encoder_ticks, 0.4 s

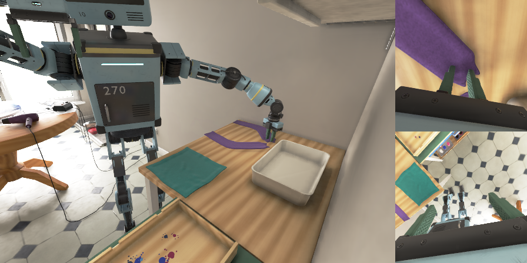R joints 131 38 -75 100 118 -115 71, 391 -184 492, 0 0 -100, 0 -100 0, 110. L joints 75 75 -105 35 124 -60 46, 286 789 14, -1 1 -100, 100 7 -1, 26. Torso joints 485. Base. Camera 1036 -36 510, -83 37 -41, 39 92 2
3542,2478,1194,3186,3392,740,2859,110,2900,2902,857,2449,3455,1370,2571,26,485,0,0,2048

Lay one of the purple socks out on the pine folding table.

3543,2477,1194,3185,3392,740,2860,110,2892,2893,860,2431,3465,1368,2561,9,485,0,0,2048
